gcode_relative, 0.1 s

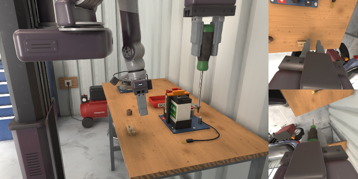R 326 -344 346, 0 0 -100, 99 -15 0, 30. L 248 -112 100, 12 -17 -98, -15 -98 16, 24. Base. Camera 63 -733 395, 23 92 -31, 97 -24 -1

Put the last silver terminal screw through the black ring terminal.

T1 G91 G1 X0.0 Y0.0 Z0.0 A0.0 B0.0 C0.0 S0.0
T2 G91 G1 X-7.0 Y5.4 Z-5.5 A2.6 B1.7 C2.1 S21.1
